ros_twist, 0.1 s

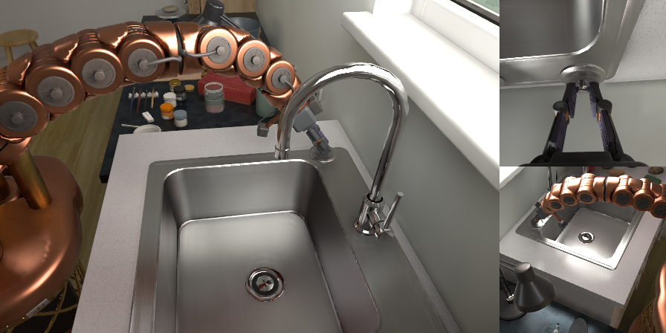R 261 786 236, 29 51 -81, -87 50 0, 19. Camera 743 253 750, -64 43 -64, 56 83 1

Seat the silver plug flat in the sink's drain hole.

twist: {linear: {x: 0.064, y: -0.185, z: 0.002}, angular: {x: 0.00, y: 0.00, z: 0.00}}
gripper: {position: 0.001}
